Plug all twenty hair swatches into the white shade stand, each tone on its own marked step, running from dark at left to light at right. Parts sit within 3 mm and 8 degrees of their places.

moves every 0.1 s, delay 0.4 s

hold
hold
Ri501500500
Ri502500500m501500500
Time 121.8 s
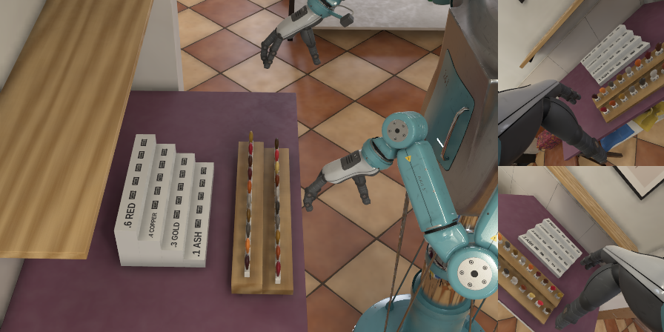C542 R526720585500600500400500494096t515488623i524605624m506606625e572696653 L546745494500600500600500506096t515512623i521394624m504394625e601736443

Rm502500500
Rm502500500
hold
Ri501500500
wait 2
B500500503
B500501512
B501503525
B501504537
B502504548
B502505557
B502506565
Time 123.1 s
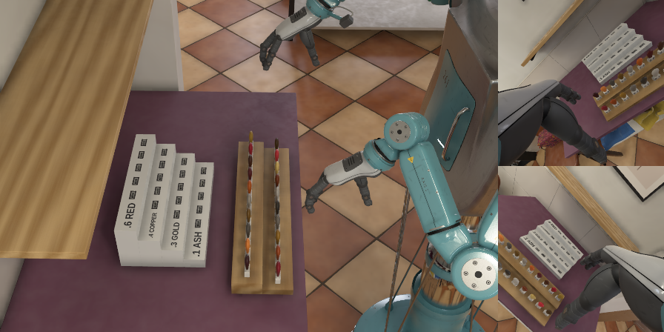C542 R525720582500600500400500492096t515488623i524605624m506606625e571696651 L548745492500600500600500508096t515512623i521394624m504394625e603737442

B502507570
B502508574
B502508576
B502507576
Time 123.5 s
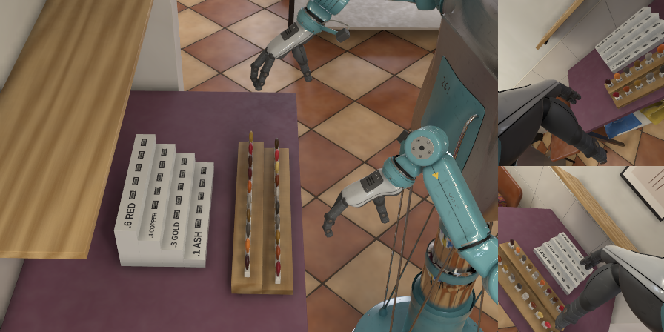C542 R520720563500600500403500477096t515488623i524605624m506606625e556696639 L556745477500600500597500523096t515512623i521394624m504394625e616736436

B502507574
B502507569
B502506563
B501505555
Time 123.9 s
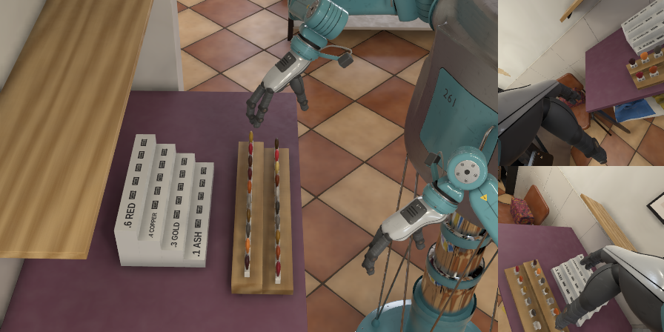C542 R518720532500600500410500455096t515488623i524605624m506606625e536696615 L572745456500600500589500545096t515512623i521394624m504394625e640737431

B501504545
B501503534
B501502522
B500501510
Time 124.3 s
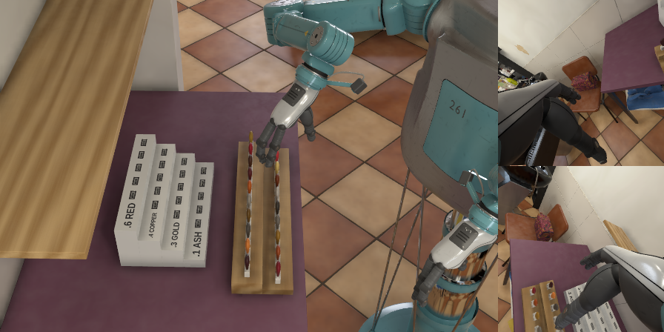C542 R522720505500600500421500438096t515488623i524605624m506606625e522696589 L590745442500600500578500562096t515512623i521394624m504394625e663737431

hold
hold
hold
hold
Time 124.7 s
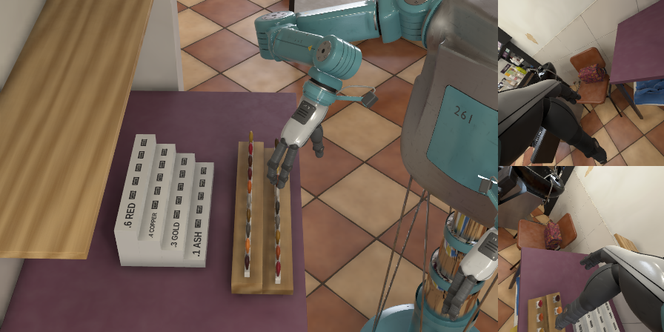C542 R525720493500600500427500431096t515488623i524605624m506606625e517696575 L599745437500600500572500569096t515512623i521394624m504394625e674737433

hold
hold
R500512505500506501500t500501500i500496501m500498500
R499525511500512501500t500507501i500490501m500493500
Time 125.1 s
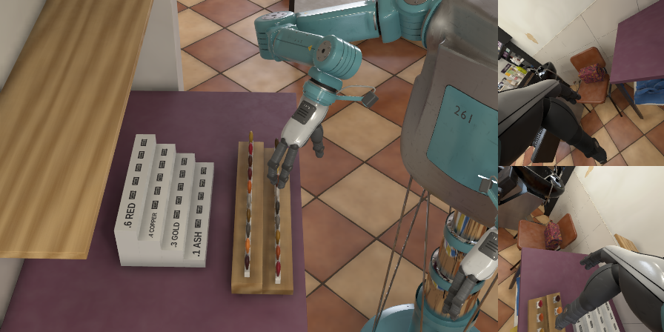C542 R525720494500600500427500431096t515488623i524605624m506606625e517696575 L599745437500600500572500569096t515512623i521394624m504394625e675737433

R498536519499515501500t500512501i500486501m500488500
R497542526499516501500t500515501i500488500m500488500
R497545531500516501500t500513500i500489500m500488500
R497545532500515502500t500512500i500489500m500488500
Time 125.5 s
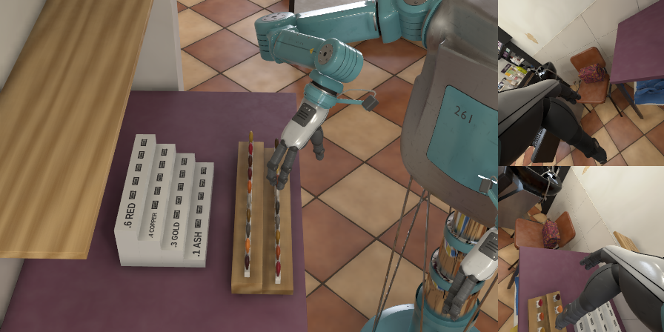C542 R525723495499600500424500435096t515489623i524603625m506605625e517697575 L599745437500600500572500569096t515512623i521394624m504394625e675736433

R496544533500515502500t500513500i500488500m500488500
R496544534499515501500t500513500i500489500m500488500
R496543535499515501500t500511500i500488500m500488500e511505526
R496543536500515501500t500510500i500488500m500488500e511504522
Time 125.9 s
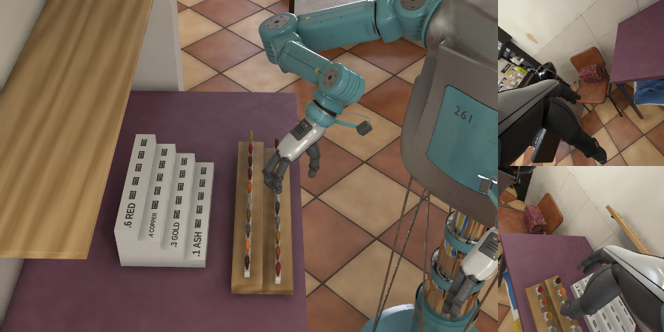C542 R524741506498600500411498454069t515505624i524587626m506590625e520704584 L599745437500600500572500569096t515512623i521394624m504394625e675737433

R496543535500516502500t500509500i500489500m500488500e510505520
R496542535500516502500t500509500i500494500m500490500
R496540535500515501500t500503500i500496500m500495500
R497538534500514501500t500504500m500497500
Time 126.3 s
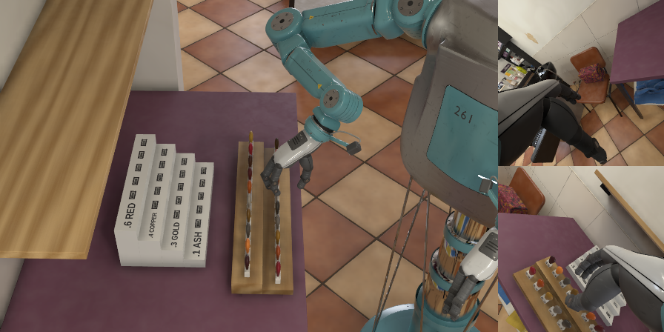C542 R522759520496600499403496475040t515519624i524573626m506575625e525708596 L599745437500600500572500569096t515512623i521394624m504394625e675737433

R497531528499509501500t500501499i500498499
R498522520t501508498i499496498m500495498
R499511510t500501500i500499500m500499500
R500504504t500506499i500498500m500497499
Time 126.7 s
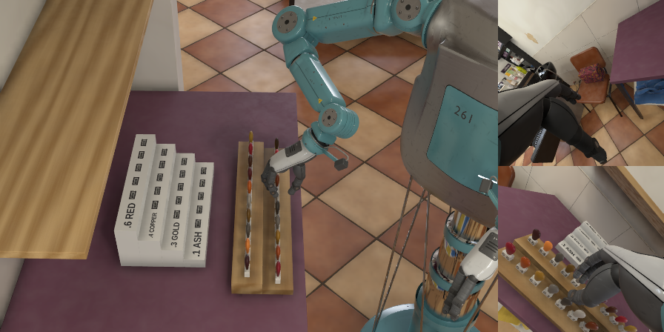C542 R521775533494600500400494495023t515527625i524564626m506565625e530710603 L599745437500600500572500569096t515512623i521394624m504394625e675736433

Rt501510497i499495499m500496498
Rt500499500i500502500m500501500
R499500499t499496501
R499502499
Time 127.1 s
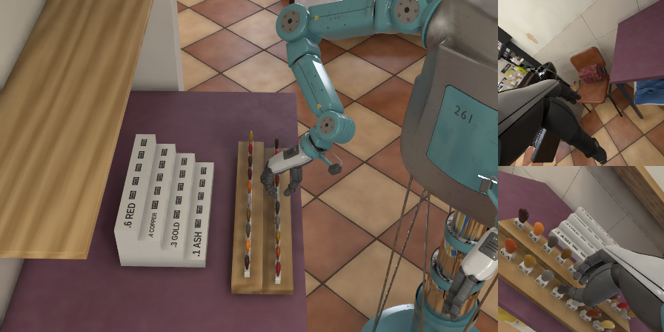C542 R520785542493600500400493503015t516532623i523561624m506562624e532711607 L599745437500600500572500569096t515512623i521394624m504394625e675736433

R498505498
R498506498
R498506499
R499512500
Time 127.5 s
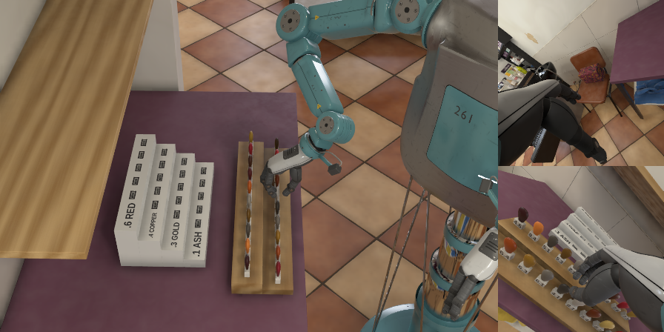C542 R520785542493600500400493503015t515532623i524562625m506562625e532710608 L599745437500600500572500569096t515512623i521394624m504394625e675736433

R500518500t500502500i500498500m500498500
R500518500t500504500i500496500m500496500
R500513500
R501507500t500503500i500496500m500496500
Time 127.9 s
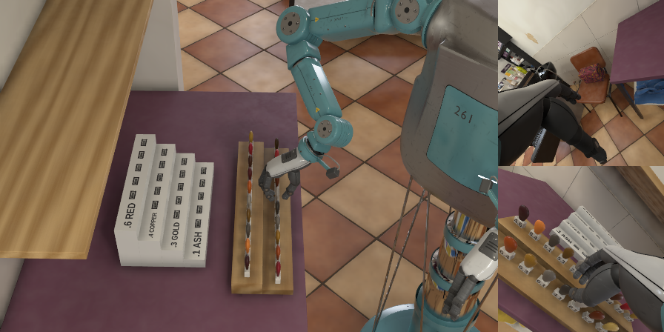C542 R519788542493600500400493503017t515531624i524563625m506563625e532712607 L599745437500600500572500569096t515512623i521394624m504394625e675736433

Rt500503500i500496500m500496500
Ri500496500m500496500
R500498500t500499500i500499500m500501500
R498487500t501506498i499498499m500498499
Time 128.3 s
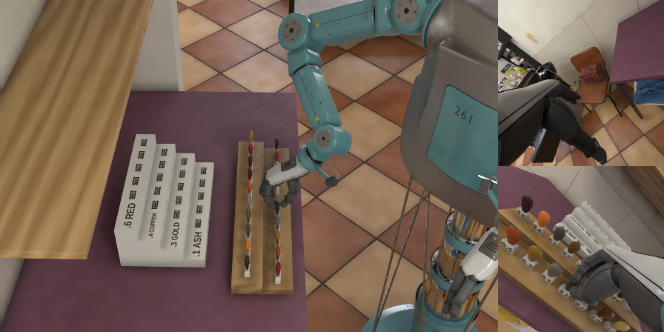C542 R519794542493600500400493503011t515534624i524560625m506559625e534715605 L599745437500600500572500569096t515512623i521394624m504394625e675736433

R496473500t502514495i499495498m500495497
R490460499t502519493i498492497m500492496
R483452498e490471507
R473452497501500500500i498491496m499492496
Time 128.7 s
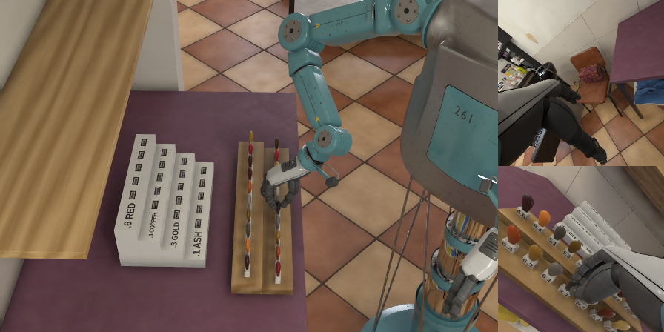C542 R519794542493600500400493503009t515534624i524557625m506558625e534715605 L599745437500600500572500569096t515512623i521394624m504394625e675736433

R464458496
R455475494
R448492493i499491497
R446509492
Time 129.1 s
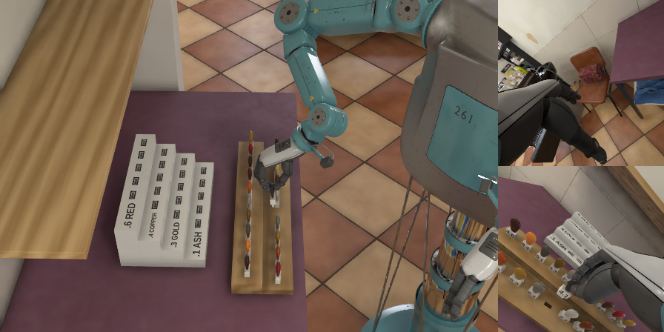C542 R514776541493600500400493503005t515537623i523558625m507557625e531707608 L599745437500600500572500569096t515512623i521394624m504394625e675737433

R448521491
R453530492
R458532493499500502500
R466527494
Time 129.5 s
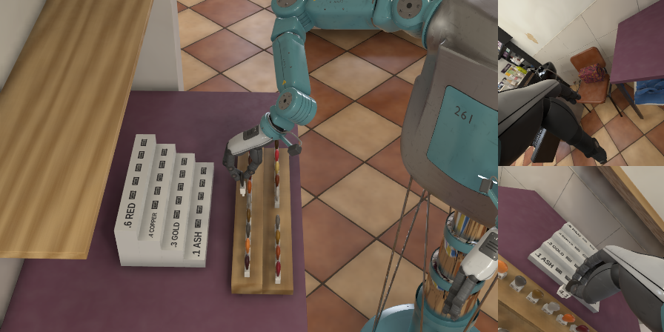C542 R494768539493600501400493503005t515537623i524557625m506557624e528700609 L599745437500600500572500569096t515512623i521394624m504394625e674737433

R475520496
R487511498
hold
R500501500
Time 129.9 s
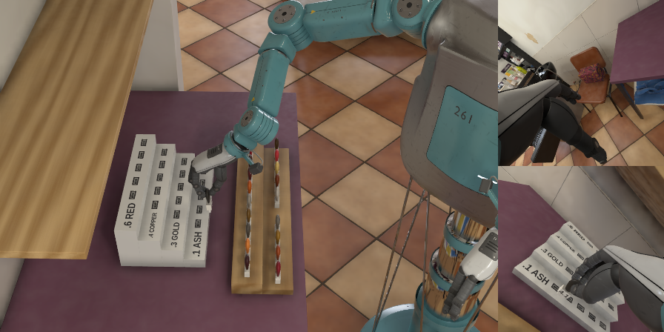C542 R475780536493600500400493503005t515537623i524557625m506557624e527706601 L599745437500600500572500569096t515512623i521394624m504394625e674737433

hold
R500502500
R501509501499499503500
R501516501498499505500e502505499
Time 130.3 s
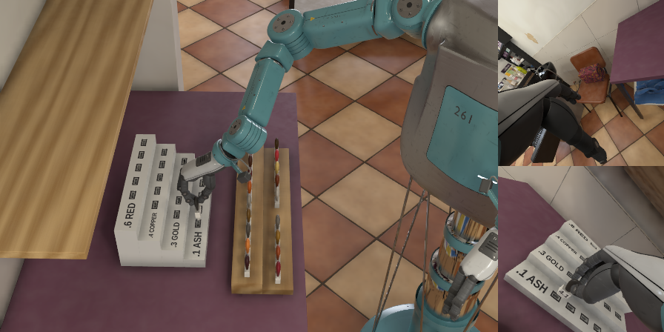C542 R470783535492600500400492503005t515537623i524557625m506557624e526710597 L599745437500600500572500569096t515512623i521394624m504394625e674737433

R501517501498499504500
R500513500499500502500
R500508500
hold
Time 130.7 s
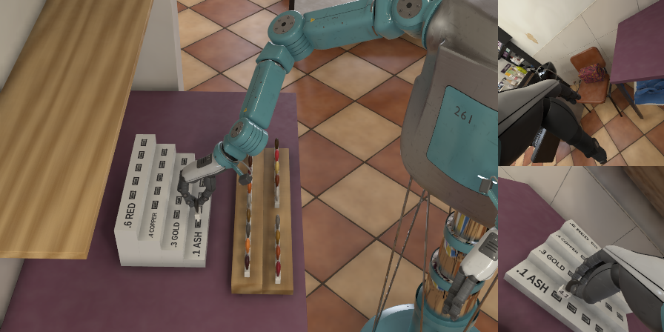C542 R470786535489599499401489502005t515537623i524557625m506557624e527711597 L599745437500600500572500569096t515512623i521394624m504394625e674737433

hold
hold
R502507501499500501500t502517493i498490496m500491496
R503511502498500502500t502518493
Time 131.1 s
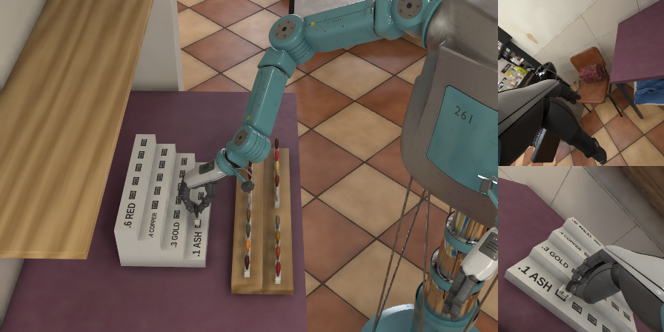C542 R470790535486599497401486502005t515537623i524557625m506557624e527712596 L599745437500600500572500569096t515512623i521394624m504394625e674737433

R503513502
R502515502i497489496
R502513501
hold
hold
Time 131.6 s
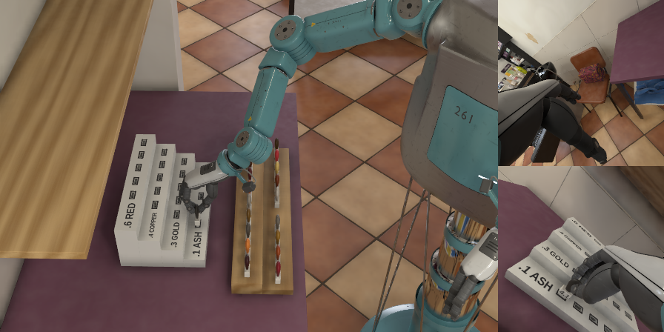C542 R470791535484599496401484503004t515538623i524557625m506557624e528713596 L600745437500600500572500569096t515512623i521394624m504394625e674737433

R501506501t501513496i498491497m499493497
R500504500t500504499i500497499m500497499
R500503500t500499500i500501500m500501500
R500500500t500499500
R501490500t500499500i500502500m500502500
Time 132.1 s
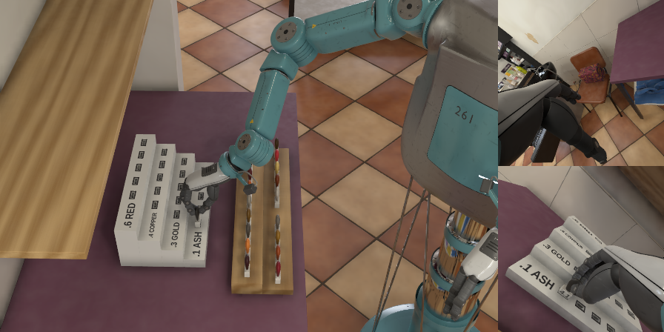C542 R470792535483598495401484503004t515538623i524558625m506557624e528714596 L600745437500600500572500569096t515512623i521394624m504394625e674737433

R503479498t500498500i500502500m500502500
R512472493501500499500i500502500m500502500
R525474486502500497500t500497500i500503500m500503500
R536481479502500496500t500497501m500503500
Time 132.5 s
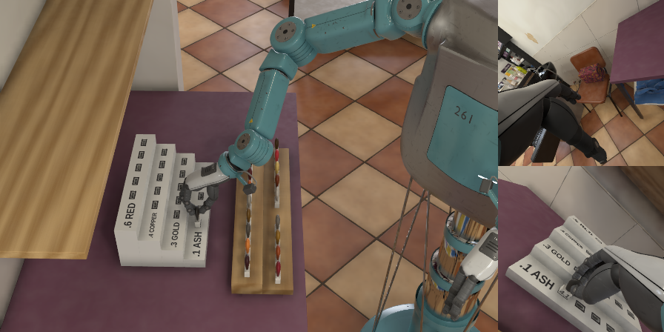C542 R470792535484599496401484502008t515536623i524559625m506559625e528714596 L599745437500600500572500569096t515512623i521394624m504394625e674737433

R543489475502500495500t500497501e497504488
R545497474502500496500e498509483
R544502476502500496500t500498500
R536505481
